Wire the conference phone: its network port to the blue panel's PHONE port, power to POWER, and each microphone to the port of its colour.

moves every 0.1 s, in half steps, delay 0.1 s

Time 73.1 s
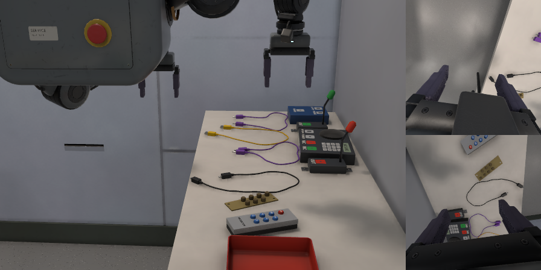C521 R554585560500600500400500505094e585488499 L465607617500600500600500495094e414581549

hold
B502500505
B509500518
B518500535
B525500550
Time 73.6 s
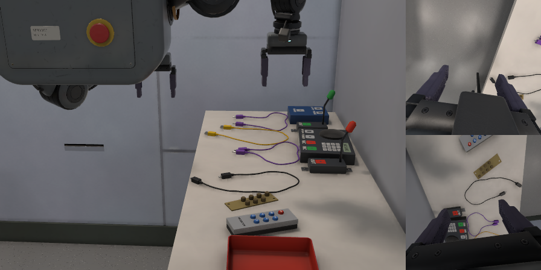C521 R551585565500600500400500502094e584488503 L461608619500600500600500498094e412581549

B530500560
B532499565
B532499564
B529500558
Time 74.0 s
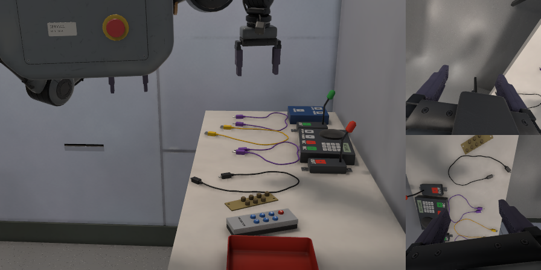C521 R535585597500600500401500483094e579488539 L436607634500600500599500517094e402581555

B523500547
B515500532
B507500515
B504498510
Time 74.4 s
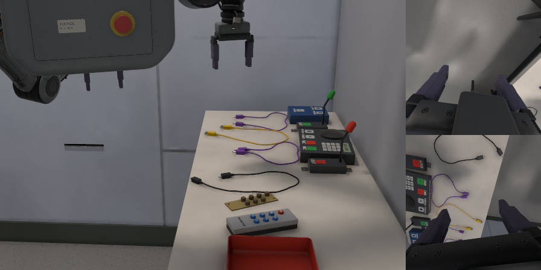C521 R520585617500600500404500471094e570488569 L417607641500600500596500529094e393581559

B507494520
B513489537
B520486551
B524483561
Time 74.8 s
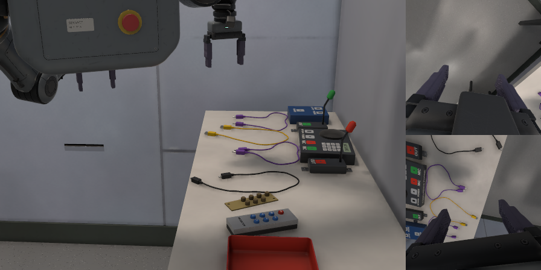C521 R513585627500600500407500463094e568488581 L409608643500600500593500536094e391581559

B525482566
B525483564
B523486557
B518489545
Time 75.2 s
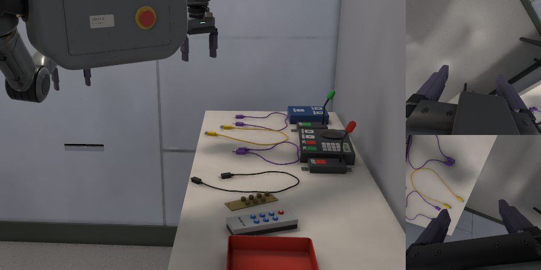C521 R493585652500600500416500446094e555488616 L387607647500600500584500554094e386581561

B511492530
B504496513
hold
hold
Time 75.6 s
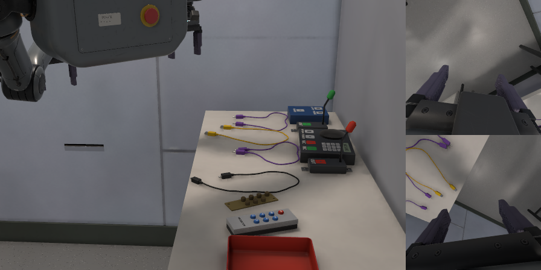C521 R483585660500600500420500440094e546488633 L378607647500600500580500560094e383581562

hold
hold
hold
hold
R500502500 L500502500
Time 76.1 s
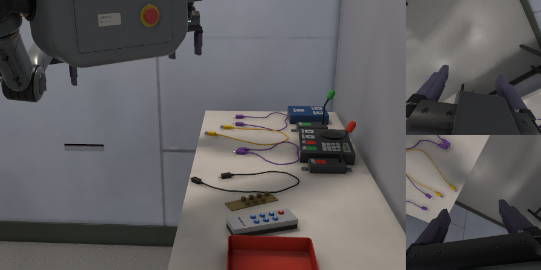C521 R483585660500600500420500440094e546488633 L379607647500600500580500560094e383581562

R500512500e500512500 L500512500e500512500
R500528500e500528500 L500528500e500528500
R501542499e500540500 L501542499e500540500
R500550500e500546503 L500550500e501544499
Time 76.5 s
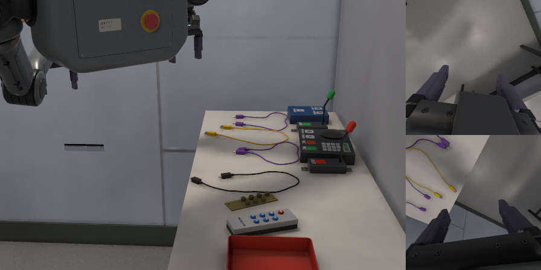C521 R483590660500600500420500440094e546491633 L379612647500600500580500560094e383584561

R500548500e499546504 L500548500e501544499
R499544501e499542501 L500544500e501542499
R499540501e500540500 L500540500e500540500
R500538500e500540500 L500540500e500540500
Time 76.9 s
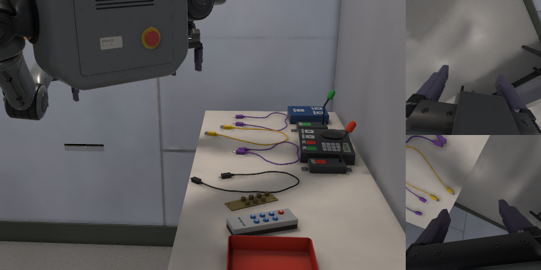C521 R483600660500600500420500440094e546501633 L379622647500600500580500560094e383594561

R500538500e500538500 L500538500e500540500
R500540500e500538500 L500538500e500540500
R500538500e500538500 L500538500e500540500
R500536500e501538499 L500538500e499538501
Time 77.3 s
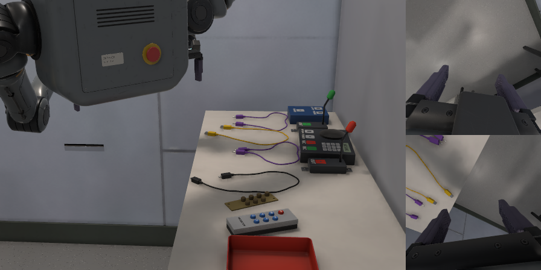C521 R483609660500600500420500440094e546510633 L379631647500600500580500560094e383603561

R500528500e501536496 L500530500e497536503
R500516500e501524496 L500516500e499526504
hold
hold
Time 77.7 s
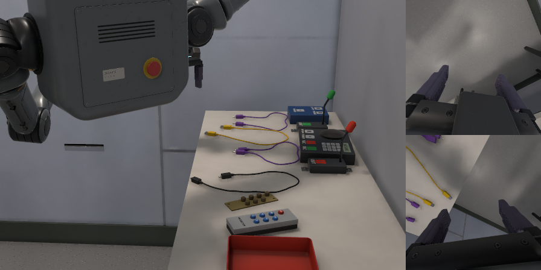C521 R483614660500600500420500440094e546517633 L379636646500600500580500560094e383610561

hold
L500502500
R501502499500500500460
R501502501497502500460
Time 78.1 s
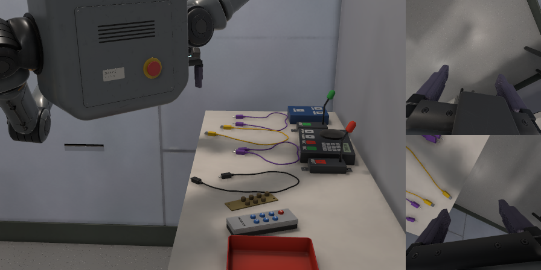C521 R483614660500600500420500440094e546517633 L379636647500600500580500560094e383610562

R501502501496504499460
R503502503491506498500
R504504504487510496500
R506506505481516497460
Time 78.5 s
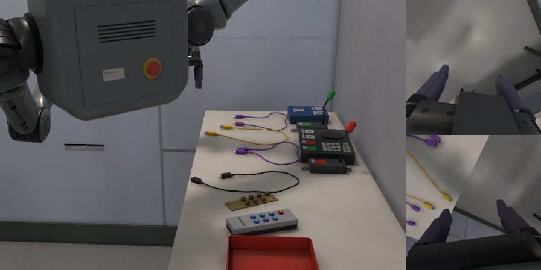C521 R484614660501600495418498443080e545516634 L379636647500600500580500560094e383610562

R509508508477520495460
R510510509474524493500
R510510509474526493500
R512510511474526493500
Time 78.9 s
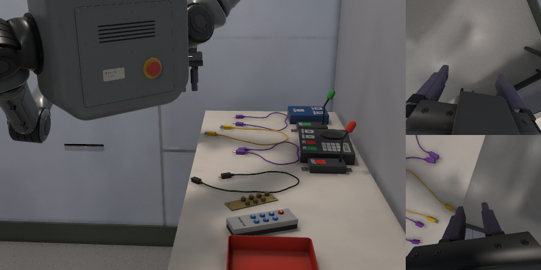C521 R486616662503597477409493458033e539515638 L379636647500600500580500560094e383610562

R513510512476526491500
R513510512477526490500
R513512512477526490500
R513514512477528490500
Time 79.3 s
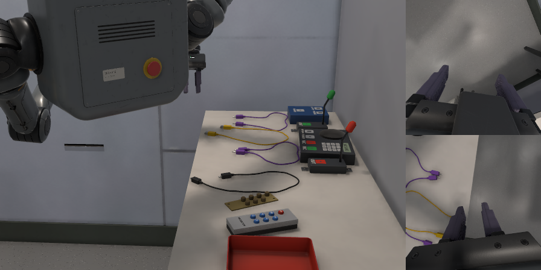C521 R489618664503591459403494478033e531515644 L379636647500600500580500560094e383610562

R515514516480530490500
R516516518482530487500
R519516518485530487500
R522518520490532488500e472510515
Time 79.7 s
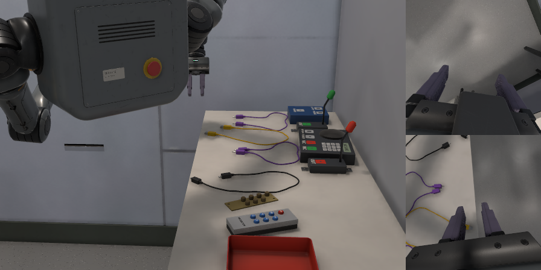C521 R492622668500584445400501501033e522518650 L379636647500600500580500560094e383610562

R525520523492534488500e484514512
R525522526498534490500e509522505
R525524526504536493500e534526496
R527524527510536495500
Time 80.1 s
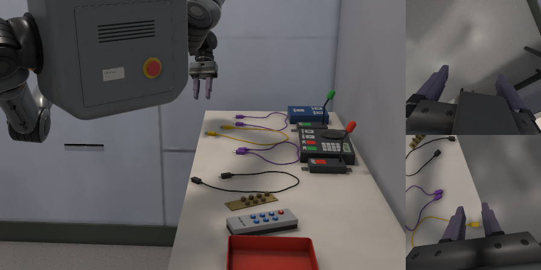C521 R497626673492582443404510527033e519522652 L378636647500600500580500560094e383610562

R527524527514534499500
R524522524514534505500
R522522523515532511500
R522522523515532513500
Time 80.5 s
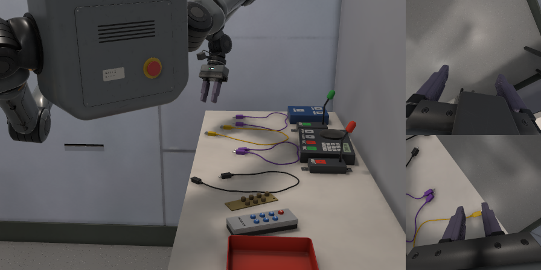C521 R503631679477586454415505552033e533529648 L379636647500600500580500560094e383610562

R522520523513532515500
R521518522511530518500
R519518523508530521500
R518518522504528522500
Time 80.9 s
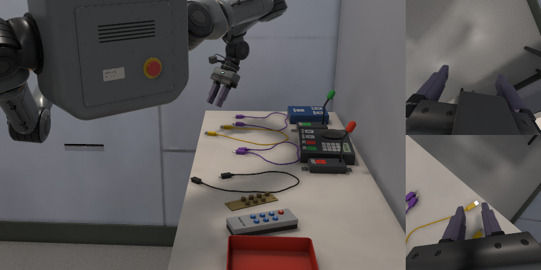C521 R507635684457585470430489570033e549540638 L379636647500600500580500560094e383610562

R518518519501528523500
R518518519500528524500
R518518519497528524500
R518516519495528523500
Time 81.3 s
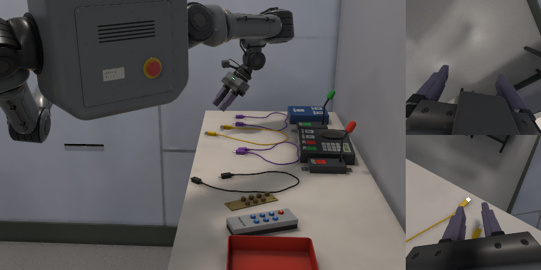C521 R511639688437576482450478583033e555557631 L379636647500600500580500560094e383610562

R518514519493528523500
R518516519490528523500
R516518518488528522500
R515518516487528520500
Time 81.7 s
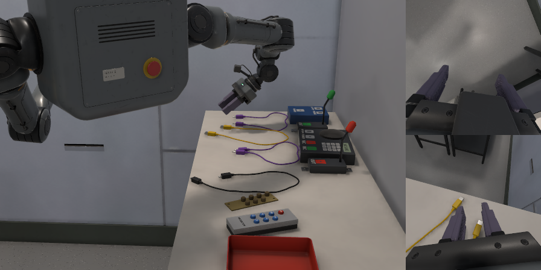C521 R515643692422563492472477593033e556563630 L379636647500600500580500560094e383610562

R515518516485528519500
R514518518487530518500e490544496
R512520514485530516500e487550496
R508520510482528516500e484544496
